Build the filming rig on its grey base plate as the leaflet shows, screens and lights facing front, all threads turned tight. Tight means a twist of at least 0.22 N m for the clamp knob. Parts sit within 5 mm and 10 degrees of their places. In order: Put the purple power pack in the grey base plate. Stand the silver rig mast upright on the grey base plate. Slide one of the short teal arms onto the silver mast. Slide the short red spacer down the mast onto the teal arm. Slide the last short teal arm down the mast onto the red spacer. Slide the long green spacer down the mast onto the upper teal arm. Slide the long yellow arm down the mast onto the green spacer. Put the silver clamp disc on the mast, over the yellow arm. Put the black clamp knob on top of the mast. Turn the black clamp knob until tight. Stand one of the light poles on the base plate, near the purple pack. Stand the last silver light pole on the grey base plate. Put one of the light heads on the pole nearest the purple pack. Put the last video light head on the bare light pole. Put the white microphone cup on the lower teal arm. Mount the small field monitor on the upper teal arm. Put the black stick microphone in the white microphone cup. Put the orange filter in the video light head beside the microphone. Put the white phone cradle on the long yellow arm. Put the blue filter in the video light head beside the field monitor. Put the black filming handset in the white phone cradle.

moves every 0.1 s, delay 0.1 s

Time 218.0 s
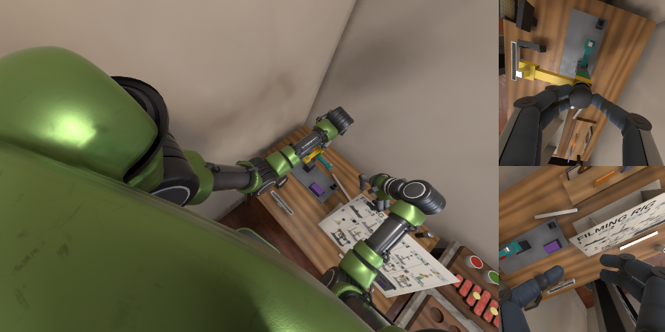C564 R614675303508600501531498405046t500468629i512531631m488531631e561650227 L588680370500600500565500576026t500522644i512478646m488479646e505635308

Lt500493498i500506499m500505499
L499499499500499500500t500499500i500500501m500499500
L498499499500486500500t500501500i500498500m500498500
L498499499500464500500t500503500i500497500m500497500
L498500499500445500500t500504499i500496499m500497499
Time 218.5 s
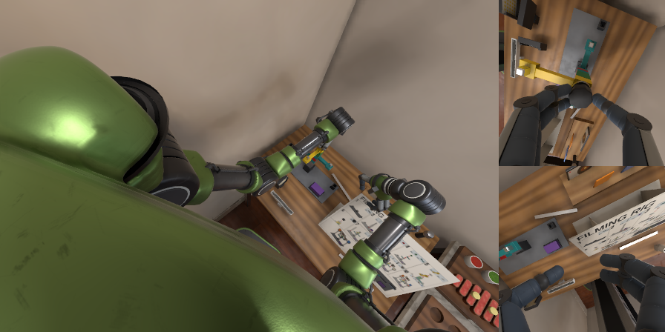C564 R614675303508600501531498405046t500468629i512531631m488531631e561650227 L588680370500600500558500581030t500524645i512476647m488477646e505635308

L498499500500434500500m500498500
L498499500500431500500t500502500m500498500
L499498500501430500500i500499500m500498500
L498498500501430500500t500501501m500498500
